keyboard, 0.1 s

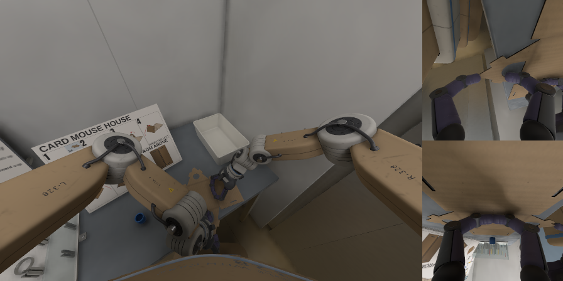R 4 606 257, -54 82 -19, 34 1 -94, 0, tips 0 -5 128, 0 5 128. L 10 608 124, 30 92 27, -33 -17 93, 40, tips 0 29 130, 0 -28 130. Base. Camera 607, 0 73 69, 100 0 0

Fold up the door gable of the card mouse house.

L> a1 r2 w1
